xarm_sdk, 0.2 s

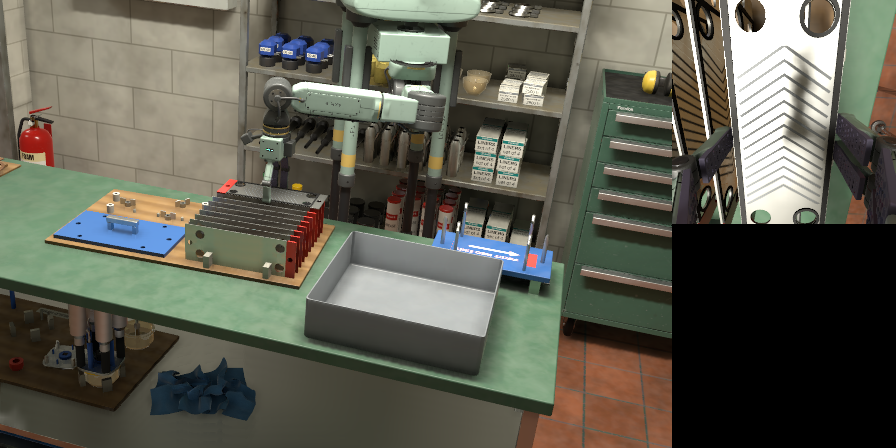R 589 -405 111, 0 -1 -100, -93 36 0, 89. Base. Camera 2414 -536 870, -90 14 -42, 13 99 7
arm.set_servo_cartesian([588.7, -405.1, 111.0, -179.9, -0.3, -110.8])
arm.set_gripper_position(633)
base.move(0.0, 0.0, 0.0)

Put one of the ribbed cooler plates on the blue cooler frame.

arm.set_servo_cartesian([591.0, -399.9, 121.0, -179.9, -0.3, -108.8])
arm.set_gripper_position(565)
base.move(-0.1, -0.2, 0.0)
